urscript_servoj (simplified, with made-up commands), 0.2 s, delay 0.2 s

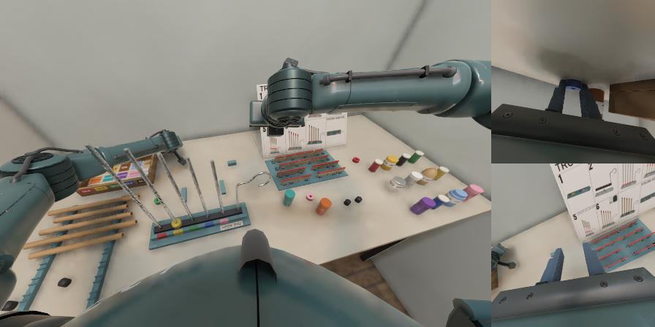R joints 104 26 -95 117 54 -85 -88, 505 -42 1045, 74 3 -67, 4 -100 0, 35. L joints 69 38 -92 63 29 -61 -87, 663 397 795, 55 50 -66, -67 74 0, 25. Torso joints 360. Base. Head 3 46. Camera 110 4 1289, 70 3 -72, 5 -100 0
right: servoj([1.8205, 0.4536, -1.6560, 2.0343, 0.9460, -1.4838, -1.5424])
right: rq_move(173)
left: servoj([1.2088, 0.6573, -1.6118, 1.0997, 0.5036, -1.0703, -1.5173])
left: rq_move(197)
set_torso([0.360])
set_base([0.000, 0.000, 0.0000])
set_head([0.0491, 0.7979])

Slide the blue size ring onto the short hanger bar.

right: servoj([1.8216, 0.4542, -1.6555, 2.0364, 0.9461, -1.4850, -1.5412])
left: servoj([1.2372, 0.7012, -1.5969, 1.1689, 0.5393, -1.0912, -1.5556])
left: rq_move(255)
set_base([0.000, 0.000, 0.0001])
set_head([0.0518, 0.7962])
